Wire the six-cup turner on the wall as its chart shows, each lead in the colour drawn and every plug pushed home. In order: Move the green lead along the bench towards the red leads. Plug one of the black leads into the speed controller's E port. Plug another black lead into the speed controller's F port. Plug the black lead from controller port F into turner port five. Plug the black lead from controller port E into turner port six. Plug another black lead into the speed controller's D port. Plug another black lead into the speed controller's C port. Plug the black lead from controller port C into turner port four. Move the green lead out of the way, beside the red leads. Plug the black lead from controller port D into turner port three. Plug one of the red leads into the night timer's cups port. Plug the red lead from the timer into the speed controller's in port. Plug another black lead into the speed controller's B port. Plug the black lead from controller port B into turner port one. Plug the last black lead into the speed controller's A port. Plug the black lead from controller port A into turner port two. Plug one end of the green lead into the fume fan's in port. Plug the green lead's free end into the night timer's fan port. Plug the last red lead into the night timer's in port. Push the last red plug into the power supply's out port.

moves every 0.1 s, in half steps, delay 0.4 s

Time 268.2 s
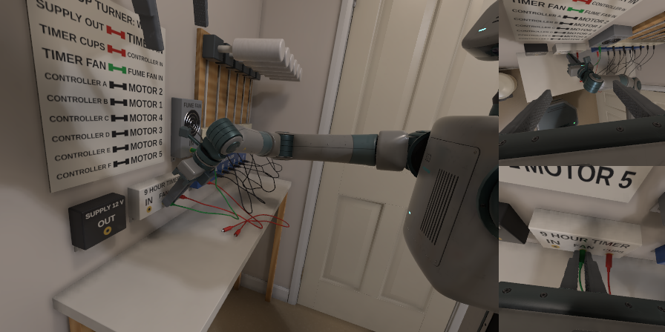C515 R448572401443580520533500594013e535531456 L469474354500585552529450581128e518441254

R558452480500498500500
R577440474500484500500
R582446474500468500500
R569468480500452500500
R555488483500440500500e551496571
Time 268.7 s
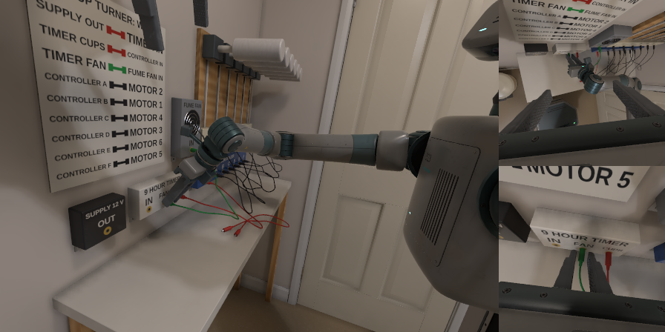C515 R452569400443580520533500594023e535530457 L469474354500585552529450581128e518442254

R543504488501432498500
R538508488501428498500
R538510488498426499500
R540508489498426499500
R539506491498428499500
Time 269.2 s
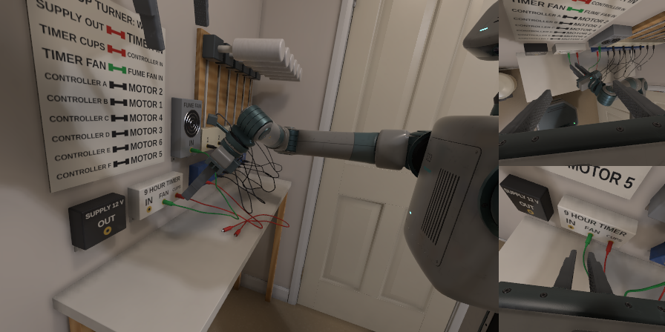C515 R464563395439579503505500600023e541527466 L469474354500585552529450581128e518441254

R540506489500428500500
R540508489500428500500
R540508489497428501500
R540508489497428501500
R541510491498428499500
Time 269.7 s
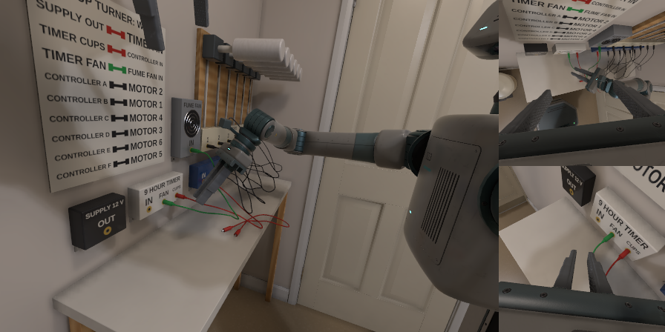C515 R472565393447580473454500589023e553529479 L469474354500585552529450581128e518441253

R542522496500430500500
R541538504500436500500
R534554517500454500500
R526562528
R521566537
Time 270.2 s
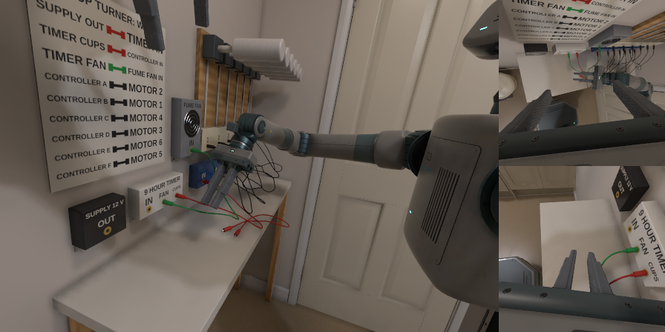C515 R480567391467580449416500554023e559532485 L469474354500585552529450581128e518441253

R519564543
R517560547
R518556551500500500515
R520550556
R523542561
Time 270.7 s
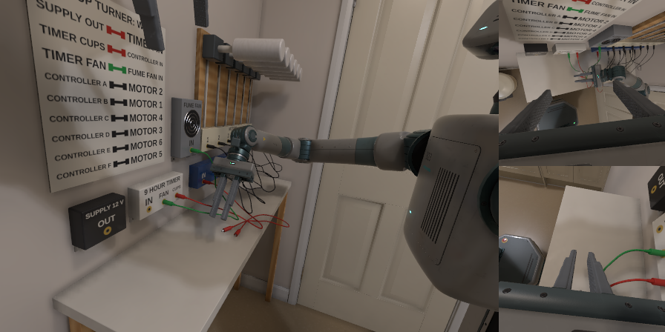C515 R486579395481580443405500532023e563539486 L469474354500585552529450581128e518441253

R523534566
R523524566e546500527
R522516559
R519508547
R513504530
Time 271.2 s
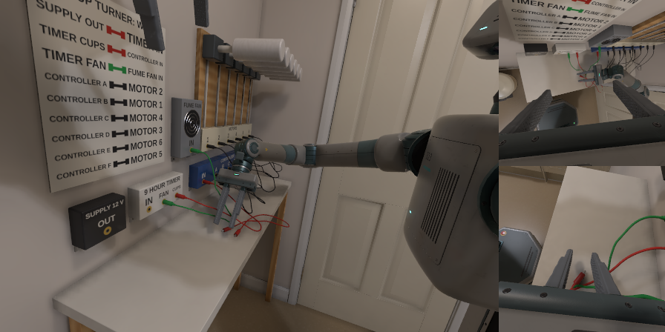C515 R490590407481580443405500531038e573544491 L469474354500585552529450581128e518441253

hold
hold
hold
hold
hold
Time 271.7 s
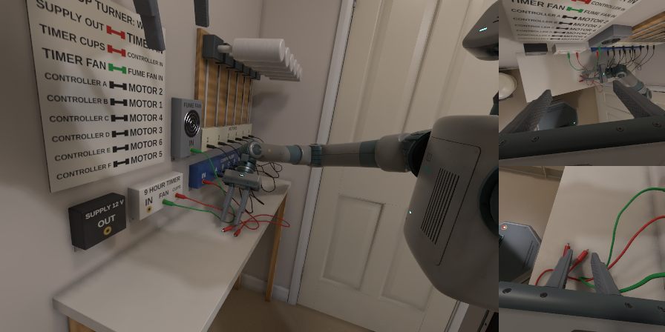C515 R493593417481580443405500531038e581544496 L469474354500585552529450581128e518441254

hold
hold
R501500498
hold
hold
R503498499
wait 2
R493504489499498502500
R486512480499496502500
R486522480
R492524487
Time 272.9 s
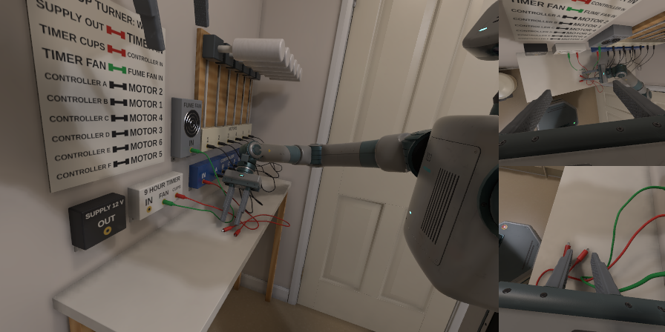C515 R493594417481580443405500531038e581544496 L469474354500585552529450581128e518441254

R503518492
R510510495
hold
R507500498
R504498499500500500500
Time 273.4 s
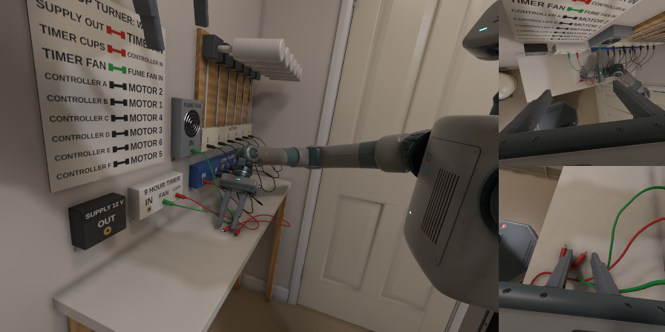C515 R491597414482580442404500530038e578546494 L469474354500585552529450581128e518441254

R503498499500500500462
hold
hold
hold
hold
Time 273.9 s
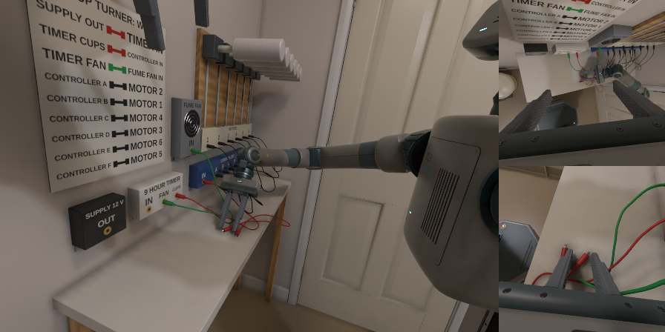C515 R492598414482580442404500530038e579547494 L469474354500585552529450581128e518441254

hold
hold
hold
hold
hold
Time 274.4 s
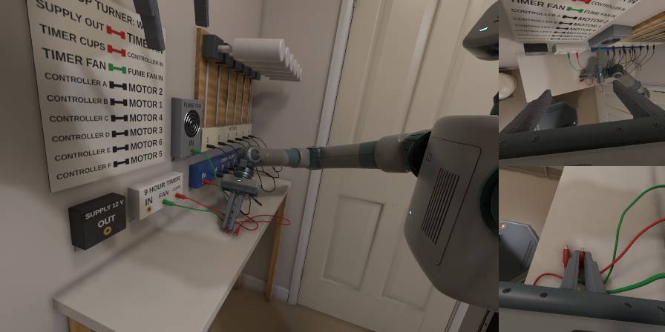C515 R492597414482580442405499530011e579547494 L469474354500585552529450581128e518441254

hold
R500482483
R496462464
R490444433
R487438412
R485442405
R488450415
R492466444
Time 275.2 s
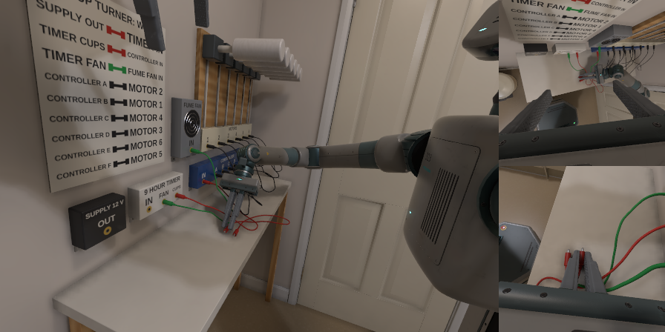C515 R492594411482580442405500530011e578546494 L469474355500585552529450582128e518441254

R497482471
hold
hold
hold
hold
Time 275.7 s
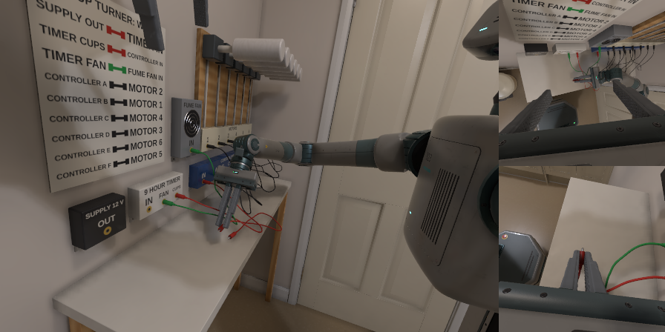C515 R489584394482580443405500530011e566542487 L469474354500585552529450581128e518441254

hold
hold
hold
hold
hold
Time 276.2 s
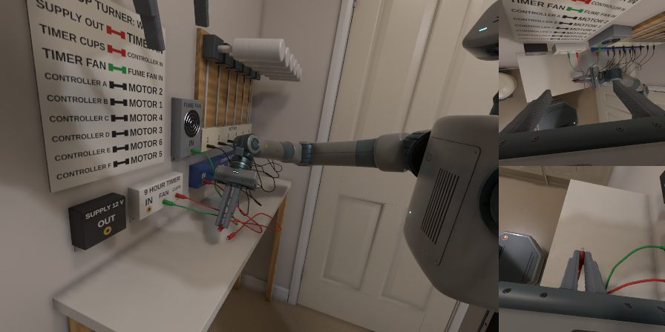C515 R489584394482580442405500530011e566542487 L469474354500585552529450581128e518441254

R495482477
R491460454500502500500
R497428431500508500500
R514404420500518500500
R543386428500532500500
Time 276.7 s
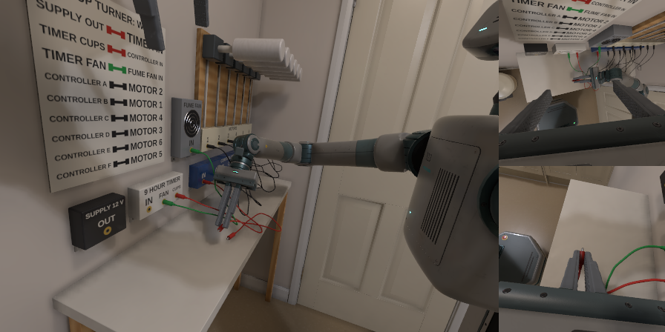C515 R489584394482580442405500530011e566542487 L469474354500585552529450581128e518441254

R561380441500542500500e481418500
R549390458499554502500
R516412467498562499500
R466448475498568499500
R429478483498570499500
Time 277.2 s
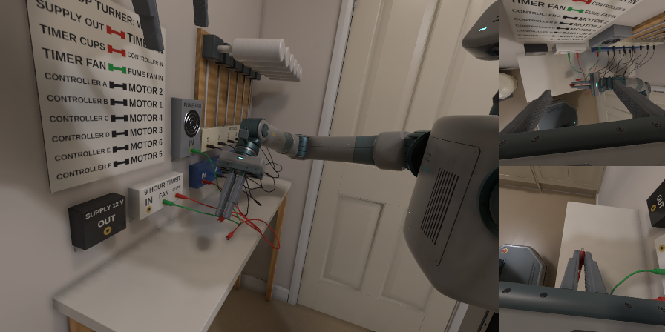C515 R491567380475580445409500541011e558535483 L469474354500585552529450581128e518441254

R412504496498570499500
R413516505499572502500
R423526513499572502500
R430530518501572503500
R435534521501572503500
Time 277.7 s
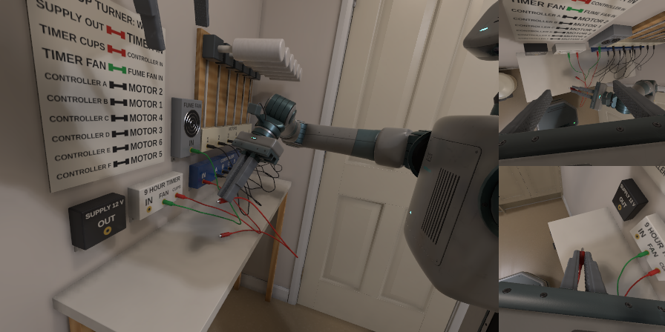C515 R488554375454580462437500577011e551521478 L469474354500585552529450581128e518441254

R435534521501572503500
R435536521499570502500e452512421
R435536521500568500500
R432538525500562500500
R429538528502554501500
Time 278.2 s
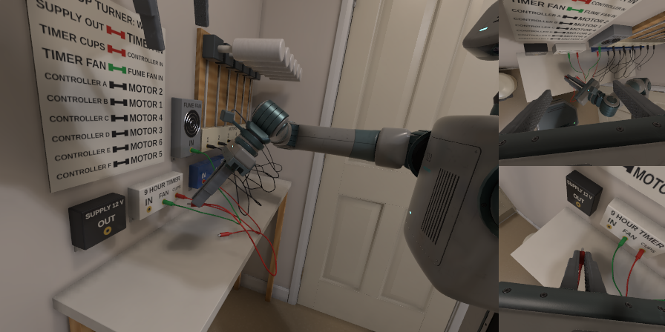C515 R471561378440580493488500599011e537523462 L469474354500585552529450581128e518441254

R430536528501536503500
R439532527501520503500
R461520520
R481510512500502500500
hold
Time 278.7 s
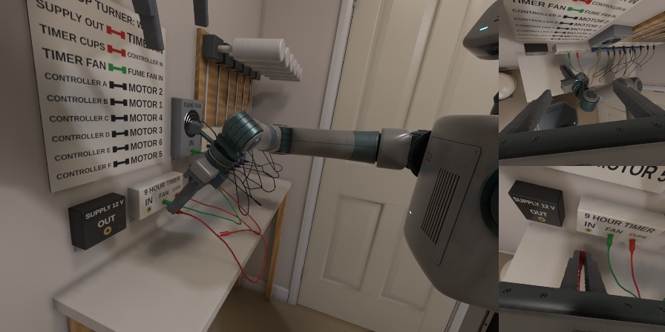C515 R457568382442580517528500596011e530525449 L469474354500585552529450581128e518441254

hold
hold
hold
hold
hold
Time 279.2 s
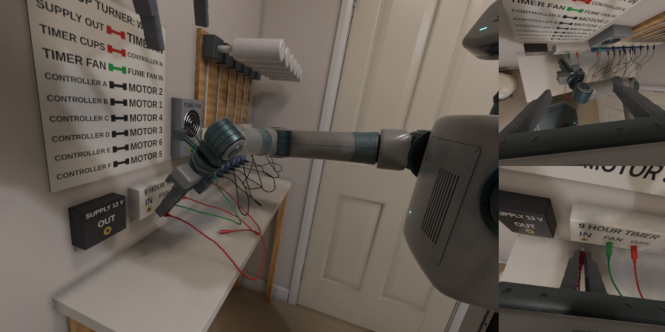C515 R450571385443579520533500594011e529527445 L469474354500585552529450581128e518441254

hold
hold
hold
hold
R494496506500502500500
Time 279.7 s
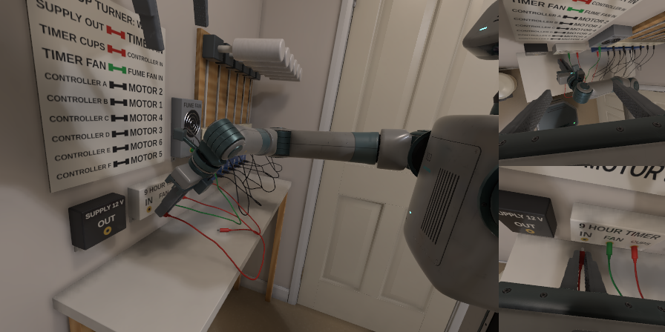C515 R450572385443580520533500594011e529527445 L469474354500585552529450581128e518441254

R484496509498504499500
R479496512
R478498509
R477498511
R475496510
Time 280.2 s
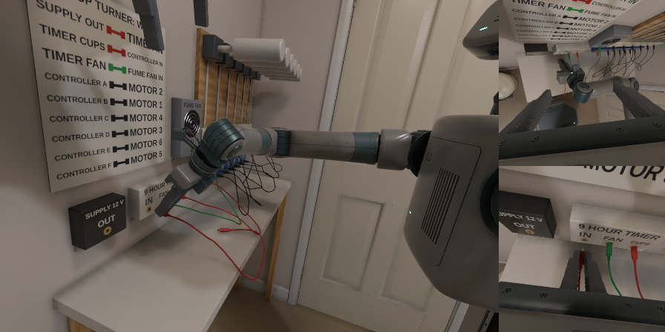C515 R449571385443580521534500594011e529527445 L469474354500585552529450581128e518441254

R473496511
R470496513
R473496511
R480496510
R494496504
